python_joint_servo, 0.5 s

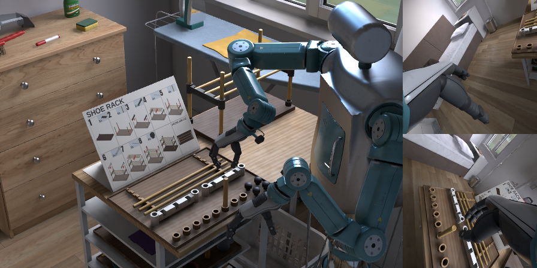R joints 91 27 -105 122 45 -94 116, 428 -97 186, 0 0 -100, 96 -29 0, 31, tips 15 24 124, 24 70 125, 7 70 126. L joints 22 28 3 128 28 -106 15, 443 311 233, 0 0 -100, -100 0 0, 96, tips 15 12 123, 21 -106 124, 4 -106 125. Torso joints 389. Base. Camera 811 1601 1362, -15 -84 -52, -98 17 0
right.servo_j([1.584, 0.476, -1.830, 2.130, 0.781, -1.636, 2.021])
right.gripper.move(0.031)
right.move_thumb(0.015, 0.024, 0.124)
right.move_index(0.024, 0.070, 0.125)
right.move_middle(0.007, 0.070, 0.126)
left.servo_j([0.389, 0.484, 0.054, 2.226, 0.496, -1.852, 0.258])
left.gripper.move(0.096)
left.move_thumb(0.015, 0.012, 0.123)
left.move_index(0.021, -0.106, 0.124)
left.move_middle(0.004, -0.106, 0.125)
torso.move(0.389)
base.move(0.000, 0.000, 0.000)

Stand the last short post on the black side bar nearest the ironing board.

right.servo_j([1.542, 0.423, -1.861, 2.079, 0.735, -1.613, 2.039])
right.move_thumb(0.015, 0.023, 0.124)
left.servo_j([0.388, 0.484, 0.055, 2.225, 0.496, -1.849, 0.257])
